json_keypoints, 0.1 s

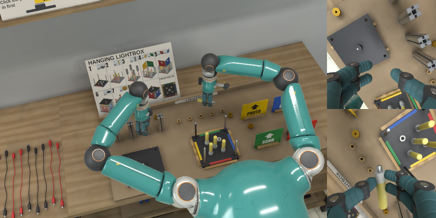R 522 5 207, 1 1 -100, -87 49 0, 10, tips 0 -15 145, 12 11 147, -12 12 147. L 456 303 207, 0 0 -100, 87 -50 0, 28, tips 0 23 145, 12 -22 147, -12 -22 147. Base. Camera -558 350 1549, 63 -8 -77, -22 -97 -8
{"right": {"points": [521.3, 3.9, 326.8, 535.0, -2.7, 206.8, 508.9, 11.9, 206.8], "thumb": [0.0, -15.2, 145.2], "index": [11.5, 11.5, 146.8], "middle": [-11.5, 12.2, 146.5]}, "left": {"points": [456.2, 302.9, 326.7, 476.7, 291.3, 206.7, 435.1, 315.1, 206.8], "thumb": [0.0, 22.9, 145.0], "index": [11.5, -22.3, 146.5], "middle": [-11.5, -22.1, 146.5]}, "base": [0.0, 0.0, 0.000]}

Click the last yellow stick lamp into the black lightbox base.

{"right": {"points": [476.0, -10.8, 340.7, 486.2, -10.3, 220.8, 466.9, -5.0, 220.8], "thumb": [0.0, -0.1, 139.0], "index": [11.5, -1.2, 141.8], "middle": [-11.5, 0.5, 141.8]}, "left": {"points": [456.1, 302.6, 326.8, 476.8, 290.9, 206.8, 434.8, 314.9, 206.9], "thumb": [0.0, 23.0, 145.0], "index": [11.5, -21.9, 147.2], "middle": [-11.5, -22.6, 147.0]}, "base": [0.0, 0.2, 0.000]}
